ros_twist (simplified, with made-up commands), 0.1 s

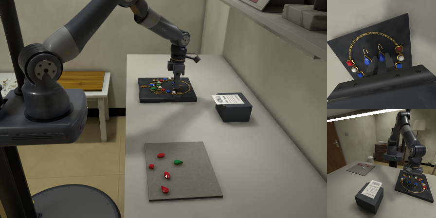R 564 275 865, 0 0 -100, -2 -100 0, 23. Base. Camera 335 -870 1428, 13 85 -51, 99 -12 4

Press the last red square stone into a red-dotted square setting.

twist: {linear: {x: -0.005, y: -0.005, z: 0.050}, angular: {x: 0.00, y: 0.00, z: 0.00}}
gripper: {position: 0.023}
cmd_vel: {linear: {x: 0.000, y: 0.000}, angular: {z: 0.00}}
